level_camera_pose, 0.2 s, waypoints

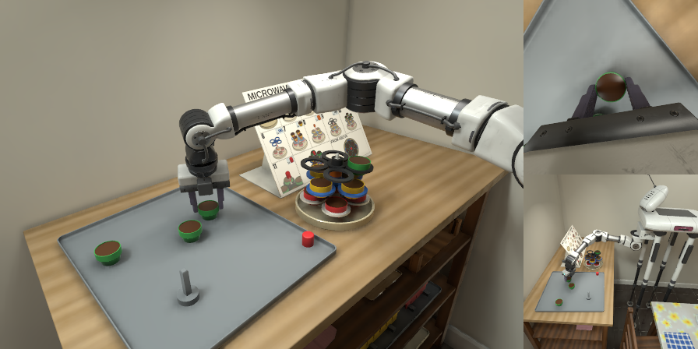R -148 443 712, -5 96 26, 98 0 18, 51. Base. Camera 482, -2 46 89, 100 4 0
R463611428495596526598500518051 B500500500

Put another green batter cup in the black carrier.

R465606428495596526598500518047
